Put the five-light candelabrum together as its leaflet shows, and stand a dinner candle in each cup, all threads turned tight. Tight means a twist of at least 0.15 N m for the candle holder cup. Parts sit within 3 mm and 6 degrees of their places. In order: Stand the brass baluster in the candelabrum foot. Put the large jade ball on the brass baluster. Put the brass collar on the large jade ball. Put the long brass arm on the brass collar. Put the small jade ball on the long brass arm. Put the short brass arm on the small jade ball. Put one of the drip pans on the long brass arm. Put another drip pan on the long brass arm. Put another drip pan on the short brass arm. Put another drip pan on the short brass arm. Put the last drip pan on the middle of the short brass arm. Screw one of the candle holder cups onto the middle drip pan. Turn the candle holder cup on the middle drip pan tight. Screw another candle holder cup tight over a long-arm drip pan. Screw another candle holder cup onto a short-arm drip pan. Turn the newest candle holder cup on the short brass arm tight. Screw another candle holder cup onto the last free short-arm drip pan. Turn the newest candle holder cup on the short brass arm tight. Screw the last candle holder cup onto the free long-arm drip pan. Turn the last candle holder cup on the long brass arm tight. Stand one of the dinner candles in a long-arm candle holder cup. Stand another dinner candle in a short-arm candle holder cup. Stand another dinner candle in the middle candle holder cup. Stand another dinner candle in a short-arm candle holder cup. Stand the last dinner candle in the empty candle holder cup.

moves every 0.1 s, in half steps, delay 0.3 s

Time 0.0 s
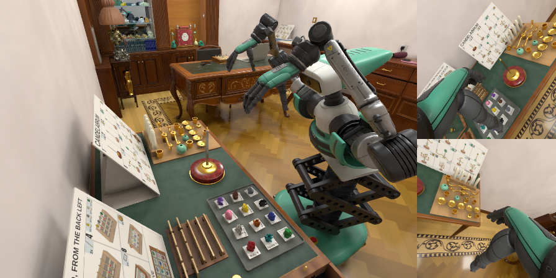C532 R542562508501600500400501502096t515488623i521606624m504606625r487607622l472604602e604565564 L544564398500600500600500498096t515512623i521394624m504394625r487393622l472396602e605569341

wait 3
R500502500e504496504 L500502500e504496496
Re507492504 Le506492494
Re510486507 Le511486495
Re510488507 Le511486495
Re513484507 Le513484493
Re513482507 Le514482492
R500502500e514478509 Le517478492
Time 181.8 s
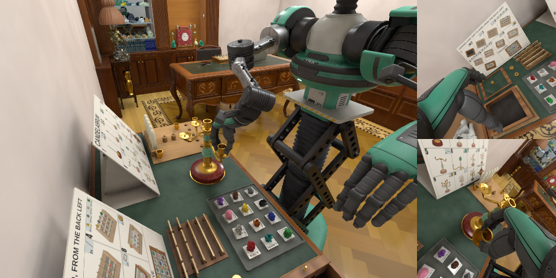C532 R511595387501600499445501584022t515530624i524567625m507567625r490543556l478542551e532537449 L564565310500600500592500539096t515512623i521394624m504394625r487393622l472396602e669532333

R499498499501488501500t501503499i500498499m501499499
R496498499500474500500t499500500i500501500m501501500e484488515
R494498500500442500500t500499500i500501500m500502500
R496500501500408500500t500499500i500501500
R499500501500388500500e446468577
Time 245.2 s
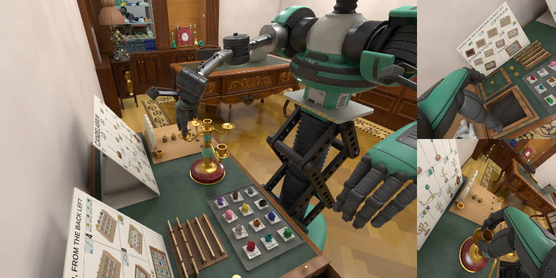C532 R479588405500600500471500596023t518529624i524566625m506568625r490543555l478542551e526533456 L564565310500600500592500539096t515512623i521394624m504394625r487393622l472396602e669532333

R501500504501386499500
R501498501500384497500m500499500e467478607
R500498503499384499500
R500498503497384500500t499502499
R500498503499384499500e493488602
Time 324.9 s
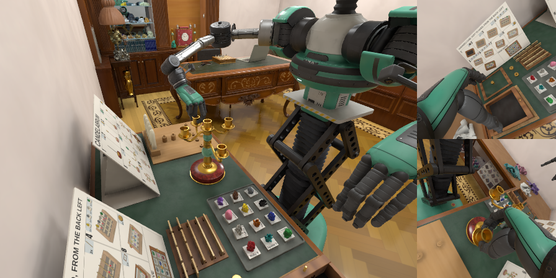C532 R487595441499600501564501423022t514529624i524567625m506566625r490540561l479540555e517526520 L564565310500600500592500539096t515512623i521394624m504394625r487393622l472396602e669532333

R503498500497592500500t502510497r500501498l500501498
R503498500499576501500
R504498499499568501500
R504498499500568500500r500501499l500501499e510490513 Le500502500
R504498499500570500500
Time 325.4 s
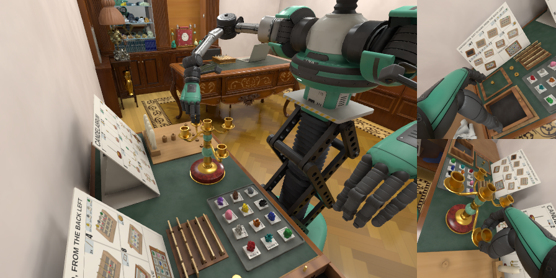C532 R487594441500600500483500402022t514529624i524567625m506566625r490541557l478541552e525518535 L564565310500600500592500539096t515512623i521394624m504394625r487393622l472396602e669532333

R504498499500572500500
R504498496501580501500t503510497r499501499
R504498496500590503500
R501498496500602503500e470506451
R501498496500610503500
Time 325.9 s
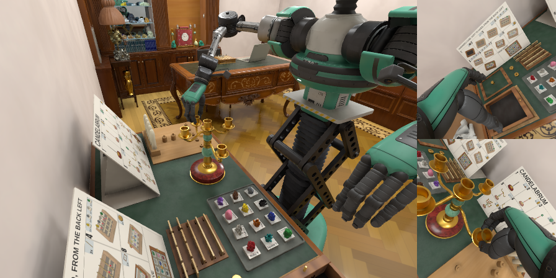C532 R488595441501600500429501430022t514529624i524567625m506567625r490542556l478542551e525518536 L564565310500600500592500539096t515512623i521394624m504394625r487393622l472396602e669532333

R501496496501616501500e456502403
R500496494501618501500
R500496494501616501500e468514392
R500496494503616500500
R500496494503596500500
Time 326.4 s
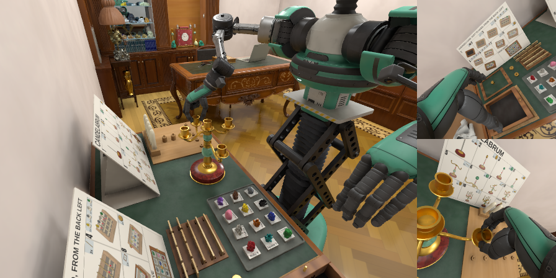C532 R488595440501600499402501518023t514529624i524566625m506566625r489542556l478542551e517520518 L564565310500600500592500539096t515512623i521394624m504394625r487393622l472396602e669532333

R501496496501554501500
hold
R500496497500502500500
hold
Rt504510498i499493498m499494498r500501500
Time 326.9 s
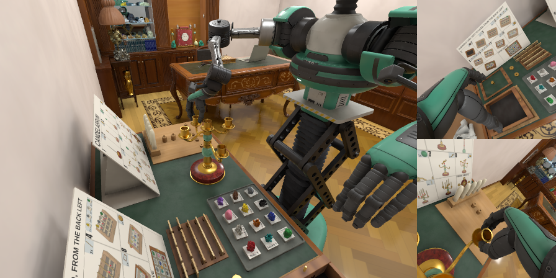C532 R488595440500600499432501573022t514529624i524567625m506567625r489542556l478542551e514525503 L564565310500600500592500539096t515512623i521394624m504394625r487393622l472396602e669532333

R500496497500494500500t502505499i499496499m500497499
R499496496500484500500t500501500i500499500m500499500r500499500e501488510
R497498497500460500500t500499500i500501500m501501500r500499500
R499498499499424501500t500499500i500501500m500501500
R501500501500396500500e517478587
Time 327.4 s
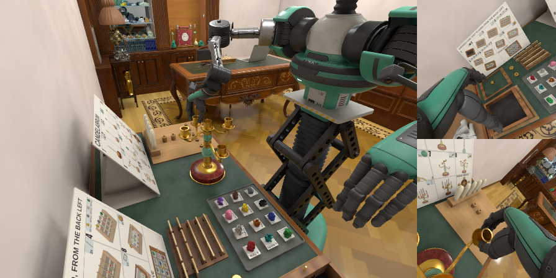C532 R488595440501600500429501570023t515529624i523567625m506567625r490543556l478542551e514524503 L564565310500600500592500539096t515512623i521394624m504394625r487393622l472396602e669532333

R503498503499384499500
R501498501499382499500e535484602
R500500503500384500500
R501500501499388501500
R500500503497398500500t499501499e534488561
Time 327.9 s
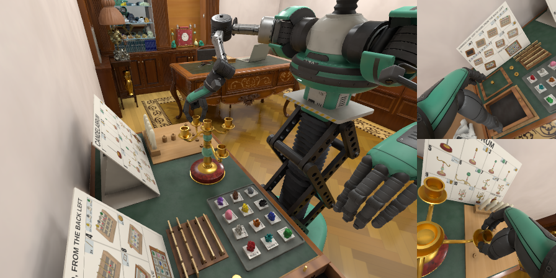C532 R488595440501600500400501493026t515527624i523568625m506568625r490542556l478542551e518519523 L564565310500600500592500539096t515512623i521394624m504394625r487393622l472396602e669532333

R500498503499406499500
R499498501499416499500
R499500501499426499500t499501500e503488506
R497498500497432500500
R496498501499430501500e496520496
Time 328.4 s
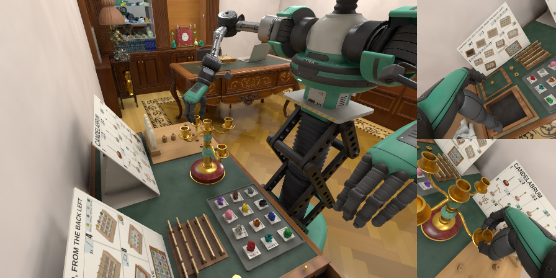C532 R488595440500600500441501419026t515527623i523568625m506568625r490542556l478542551e525517536 L564565310500600500592500539096t515512623i521394624m504394625r487393622l472396602e669532333

R496500501500428500500
R499502501500426500500
R499498499499418499500
R500500500499402499500
R500500500499388499500e463522422
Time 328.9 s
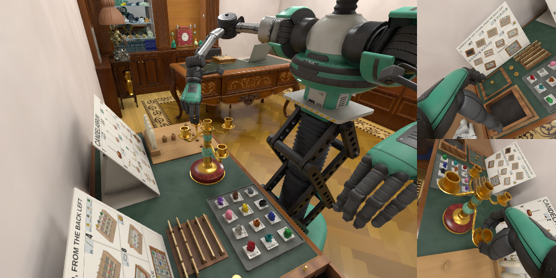C532 R487594441499600500498500400026t514527624i523568625m506568625r490542556l478542551e524521534 L564565310500600500592500539096t515512623i521394624m504394625r487393622l472396602e669532333

R500500500500384500500
R500500500500384500500
R501502501501382499500e471508386
R500500500501382499500
R499498499501382501500t500501500
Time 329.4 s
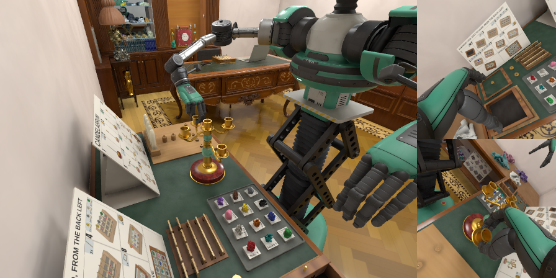C532 R487595441499600499579500439026t514527624i523568625m506568625r490542556l478542551e516527515 L564565310500600500592500539096t515512623i521394624m504394625r487393622l472396602e669532333

R500500500503400500500e497496416
R501500501504442501500
hold
hold
hold
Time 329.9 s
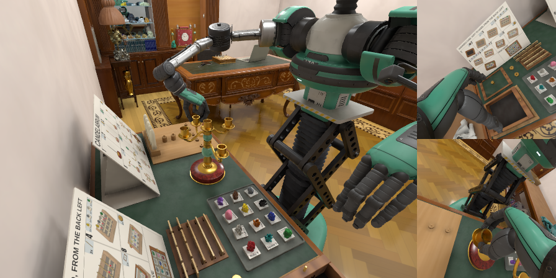C532 R488595440501600499598500520027t514526624i523568625m506568625r490542556l478542551e513526494 L564565310500600500592500539096t515512623i521394624m504394625r487393622l472396602e669532333

Rt501502499
R500500500
R499502501
Rt501502500
R500502503t501502500
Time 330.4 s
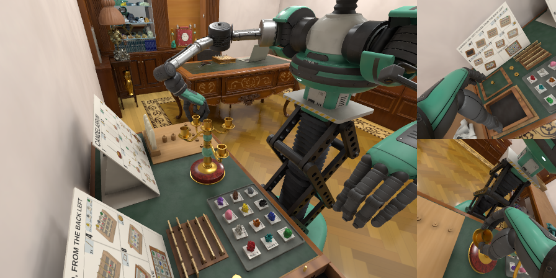C532 R487595440500600500598500521026t514527623i523568625m506568625r490542556l478542551e513526493 L564565310500600500592500539096t515512623i521394624m504394625r487393622l472396602e669532333

hold
hold
R500500500500510500500t502499501i500499500m500499500r500499504l501498504
R500500500500528500500r500498510l501497509
R500498500500562500500t501504499i500497499m500497499r500499508l501498507
R499498501499594501500t500509498i500495499m500495498r500501501l500501501e504500579
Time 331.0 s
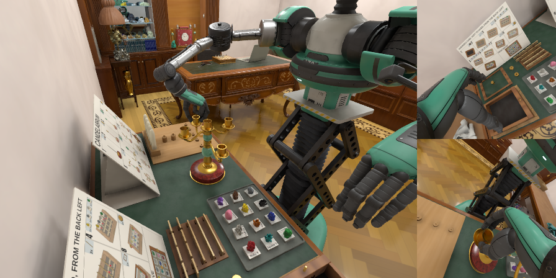C532 R487595441500600500598501521026t514527624i523568625m506568625r490542556l478542551e513527494 L564565310500600500592500539096t515512623i521394624m504394625r487393622l472396602e669532333

R500498503499612501500r500500497l501500497
R500498503499618501500t501507499r500500497l501501497e521492614
R501498501500618500500r500500497l501501498
R501498501499618501500t502506499l500500498e535482605
R501498501499618501500r500501497l500500498
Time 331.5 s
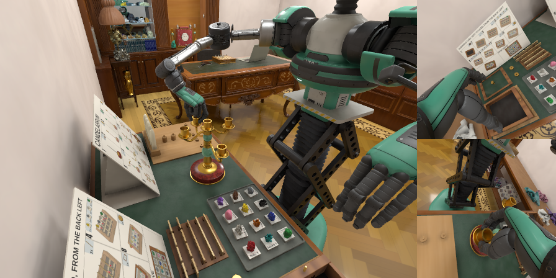C532 R487595441499600500589501454022t514529624i524566625m506567625r490540562l479539556e515527513 L564565310500600500592500539096t515512623i521394624m504394625r487393622l472396602e669532333

R500498500499616501500t502507498i499495499m500495499l500500498e537464576
R500498500497598500500
R501498499496580501500r500501498l500501498
R503498500499570501500
R503498500500570500500
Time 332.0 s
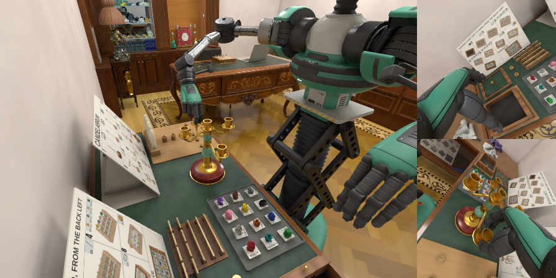C532 R487595441500600501508501400022t515529624i524566625m506566625r490541558l479540553e524520533 L564565310500600500592500539096t515512623i521394624m504394625r487393622l472396602e669532333

R503498500500570500500r500501499l500501500e506494509 Le500498500
R503498500500568500500
R501498499500572500500
R501498499500584500500
R501498499501598501500e474508456
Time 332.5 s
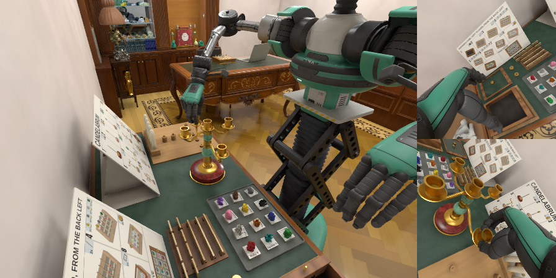C532 R488595441500600500449500414022t515529624i524565625m506566625r490543556l478542551e526517537 L564565310500600500592500539096t515512623i521394624m504394625r487393622l472396602e669532333

R500498497501608501500
R500498497501614501500e458504413
R500498497501616501500t503508499
R500498497503618500500e464510393
R500498497503618500500
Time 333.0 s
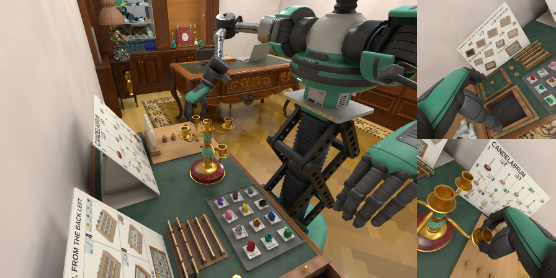C532 R488595440501600499403500477022t515529624i524565625m506566625r490543556l478542551e520519525 L564565310500600500592500539096t515512623i521394624m504394625r487393622l472396602e669531333

R500498497503614500500
R500498497503578500500e490516432
Rt504507498i499498499
Rt502505499m500495499
Rt502504499i499500500r500500501
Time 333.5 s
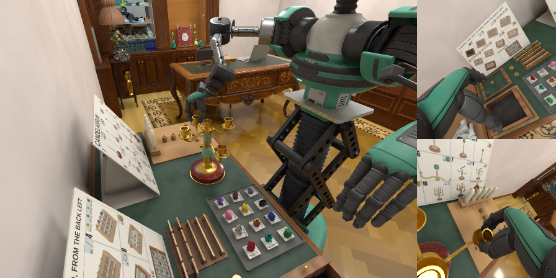C532 R488595440499600498427501569022t516529624i524564625m506567626r490543556l478542551e513524503 L564565310500600500592500539096t515512623i521394624m504394625r487393622l472396602e669532333

R504498501t501504499i500499500
R504498501501490499500t500502499i500499500m500498499r499500500
R503498503500476497500t499500500i500499500m500501500r500500499
R503498503499442499500t499499500i500501500
R503500503499410499500t499498500m500502500
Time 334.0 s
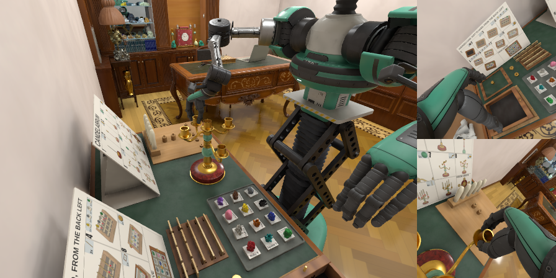C532 R488595440500600499431500573022t517529624i523565625m507567626r490543557l478542551e513523502 L564565310500600500592500539096t515512623i521394624m504394625r487393622l472396602e669532333

R504500504500390500500e522478595
R503500503500384500500i500501500
R501498501499384501500
R501500501499386499500i500500499e541490591
R501498501497392500500
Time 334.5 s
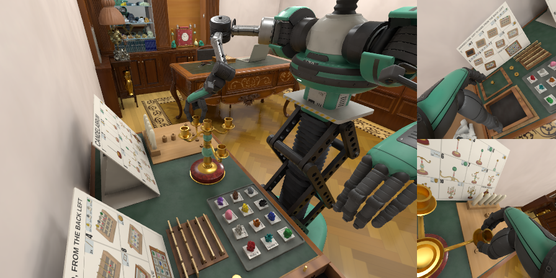C532 R488595440501600500401501515027t516526624i524567625m507570626r490543556l478542551e517520520 L564565310500600500592500539096t515512623i521394624m504394625r487393622l472396602e669531333

R501498501499400499500e529484550
R500498503497410500500
R499498501497420500500t500499500r500500501l500500501
R497500503499428501500
R496498501499432501500e499508499
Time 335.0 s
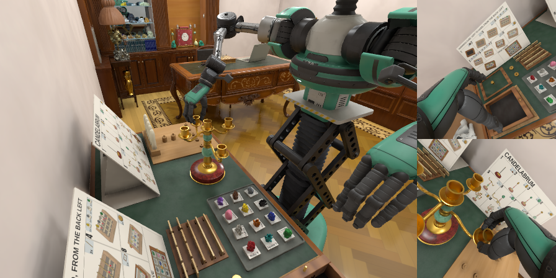C532 R488595440501600501429501430027t516526624i524567624m507570626r490543556l478542551e525517536 L564565310500600500592500539096t515512623i521394624m504394625r487393622l472396602e669532333

R497500500500430500500m500499499r500499502l500500501e497536500
R497500500499426499500l500500501e493556493
R499500501499422499500i500500501l500500501
R499498501499408499500t499500500r500500502l501498503
R500500500500394500500
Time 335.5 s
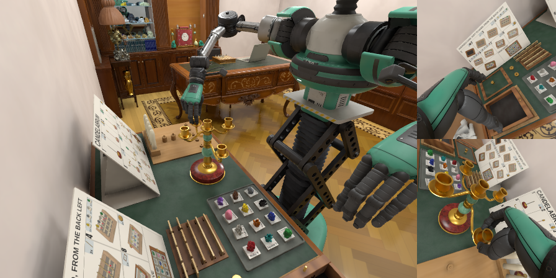C532 R488595441500600500484500401028t516526624i524567624m507569625r490542558l478542552e525522535 L564565310500600500592500539096t515512623i521394624m504394625r487393622l472396602e669532333

R501500499499386499500r500500502l501498503
R499500499500384500500r500500502
R499500499500384500500l500500502e468508392
R500500500500386500500i500501500r500500502l500500502
R500500500500386500500t500499500e482490392
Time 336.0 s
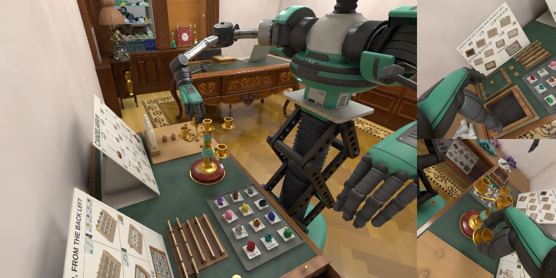C532 R487595441500600499564500423028t515526624i524568625m507569625r490542561l479539556e517530519 L564565310500600500592500539096t515512623i521394624m504394625r487393622l472396602e669531333

R499500501501392501500r499500502l500500502
R497498500503430503500
R499498501504470501500r500499501
Rr500499501l501500500
hold
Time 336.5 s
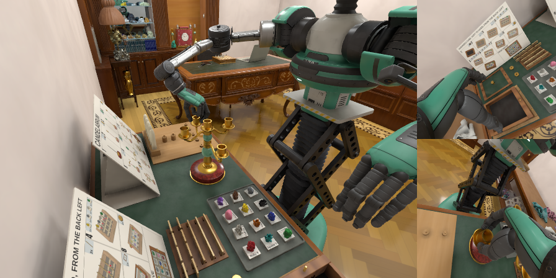C532 R488595440501600498600500509029t515525624i524568625m507569625r490542564l478539559e513529496 L564565310500600500592500539096t515512623i521394624m504394625r487393622l472396602e669532333

Rr500499501
hold
R500500500499506501500t500501500i500499500m500498500
R500500500499518501500t500504499i500498499
R499500501500546500500t500502500i500498500e501498533
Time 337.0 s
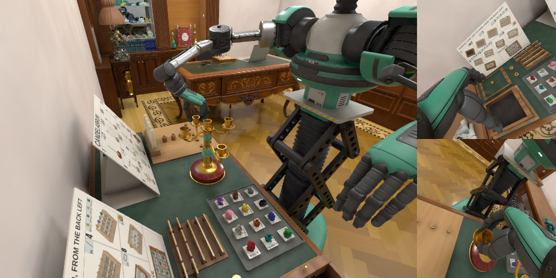C532 R488595441500600500599500515029t515525624i524568625m507569625r490540566l479539559e513529495 L564565310500600500592500539096t515512623i521394624m504394625r487393622l472396602e669532333

R499500501500580500500
R499498504500606500500t500505499i500498500m500498499r500500499l500500499
R500498503500616500500t500508498i499496499m499496499r500500497l500500497e519496609
R500498503499618501500
R501498501499618501500t501506499i499496499m500495499r500500497e535482608
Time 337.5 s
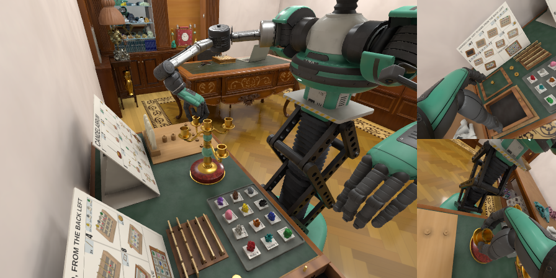C532 R487596440500600500597500475026t515526624i524567625m507568625r490540566l479539559e514529507 L564565310500600500592500539096t515512623i521394624m504394625r487393622l472396602e669532333

R500496500499616501500t503506499r500500497l501501498
R500496500499610501500m500494498l501501498
R500498500499602501500r500500497l501501498e533466560
R500498500499588501500l500500498
R500498500499578501500r500501497l500500498
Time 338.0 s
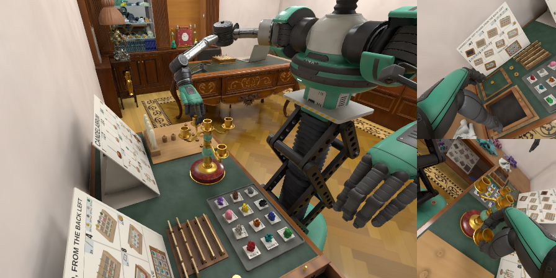C532 R487595441500600501530501405023t514529624i524566625m507567625r490540561l479540555e522525531 L564565310500600500592500539096t515512623i521394624m504394625r487393622l472396602e669532333

R503498500499572501500l500500498
R503498500500574500500t503505499m500496498l500501498e508508511
R500498500500578500500t503506499m500494498r500501499e506532509
R499498501500582500500e500544500
R497498500500592503500t502505499i500498500r500501499
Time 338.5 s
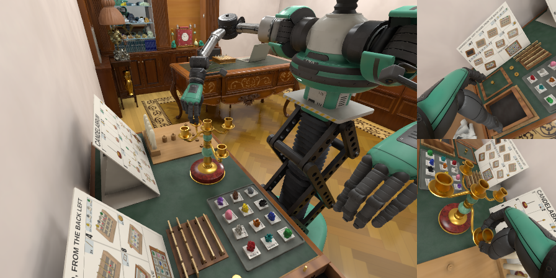C532 R488595441500600500460500408022t515529624i524565625m506568625r490541558l479541552e526520538 L564565310500600500592500539096t515512623i521394624m504394625r487393622l472396602e669532333

R497498500500600503500t501506499r499501499
R499498501500576503500t500505499
R500498500499536501500i499496499r500501499
Rt503506498
hold
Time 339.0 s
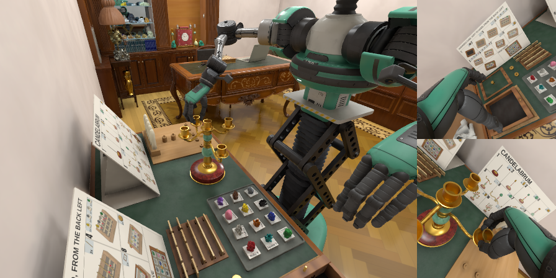C532 R488595441500600499408500462022t515529624i524566625m507567625r490542556l478541551e523528533 L564565310500600500592500539096t515512623i521394624m504394625r487393622l472396602e669532333

Rt504509498
R500500500501510499500t505519494i498491497m499489496r500500501l500500501
R499500501501524499500t506531488i497485495m499483493
R497500500500548500500t507534485i497483494m499482492
R500500500501572501500t507535485i497482494m499481492
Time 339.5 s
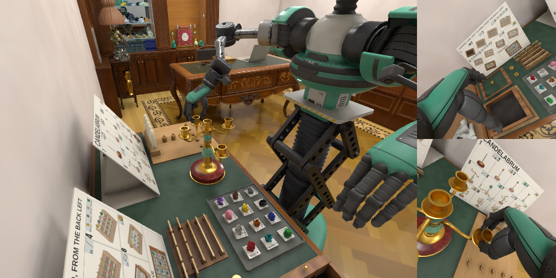C532 R488595440500600499404500471022t514529624i524565625m507567625r490543556l478541551e523528531 L564565310500600500592500539096t515512623i521394624m504394625r487393622l472396602e669532333

R500498500501586501500t507534485i498483494m499482492r499501499l500500499e470512423
R499498499501590499500t508531487i498485495m499483493
R499498501500590500500t510529489i498487496m499484494
R500498503500588500500t509525491i497491497m499486494e484518426
R501498504503562500500t509522493i498495498m499487495
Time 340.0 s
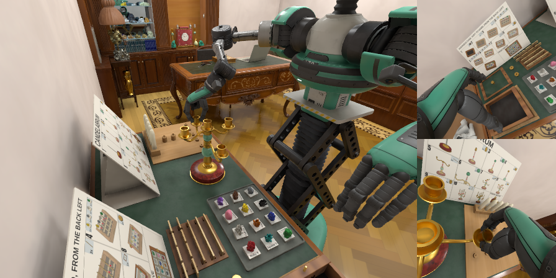C532 R488595440500600499404501529019t512530624i524562625m507566625r490543556l478542551e517531517 L564565310500600500592500539096t515512623i521394624m504394625r487393622l472396602e669532333

R503498506503530500500t509519494i498496498m499488495
Rt506517495i499497499m499487495
Rt502515495
Rt501514496m499488496
Rt500506498i500498499m500495498
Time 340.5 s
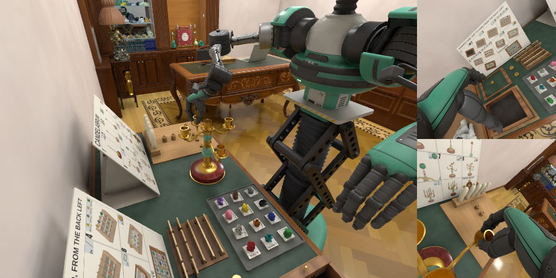C532 R488595440500600500426500567018t518531624i523561624m506567626r489543556l478542551e515534506 L563565310500600500592500539096t515512623i521394624m504394625r487393622l472396602e669532333

R503496503t499500500i500500499m500501500
Rt500499500i500501500m500502500
R503496503t500499500i499501500m500502500
R501496501t500499500i499502500m500502500
R501496501t499496500i500504500m500504500
R500494500t498488500i500511500m500509500r500500503l500499501
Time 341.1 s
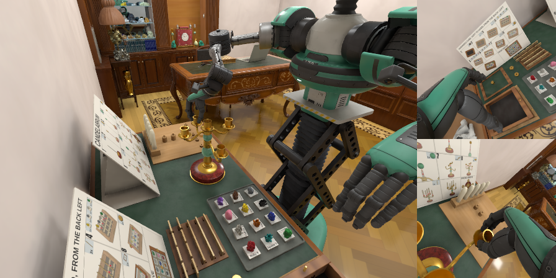C532 R488595440500600500426500568022t518529624i524564625m506569626r489543556l478542551e515534506 L564565310500600500592500539096t515512623i521394624m504394625r487393622l472396602e669532333

R500492500t498488500i500514500r500498506l501498505
R497478503t498492500i500510500m500504499r501496505l501499504e499480504
R493460507500498500500i500503500r500498505e497462508
R467462521500494500500r500501503l501499504e501460524
R438480540500488497500r500501503l501499504e506476541
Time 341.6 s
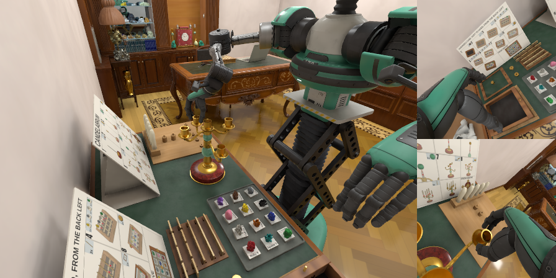C532 R488594440500600500426500567045t517517624i524577625m506578626r490542560l478540554e515532507 L564565310500600500592500539096t515512623i521394624m504394625r487393622l472396602e669532333

R417494555500486500500r500500502e510486551
R410504559500484500500e512492550
R408506558500484500500r500499501l500500501
R410508559500486500500
R411512558500486500500
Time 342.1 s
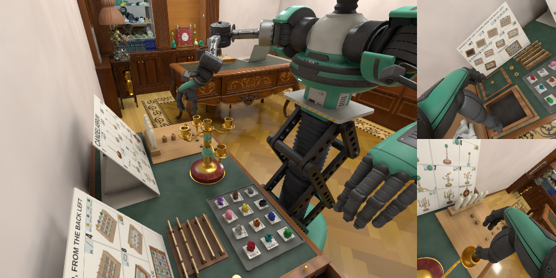C532 R475588449500600500421500561047t516516624i524578625m506578625r490541565l479539559e516526516 L564565310500600500592500539096t515512623i521394624m504394625r487393622l472396602e669532333

R411514558500486500500
R411518558501486501500
R410520559500486503500
R410522556499484501500
R413524556499484501500
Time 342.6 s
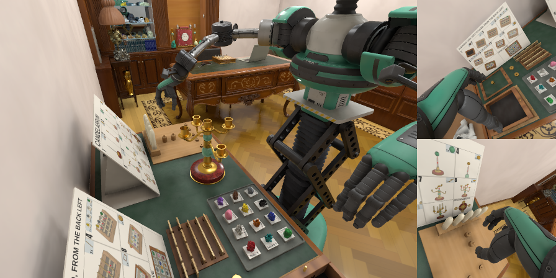C532 R452590464501600500413501550047t516516624i524578625m506578625r490540566l479539560e518527523 L564565310500600500592500539096t515512623i521394624m504394625r487393622l472396602e669532333

R416528554501486501500
R418534551501486501500
R440538536499490501500
R469542519
R491530506
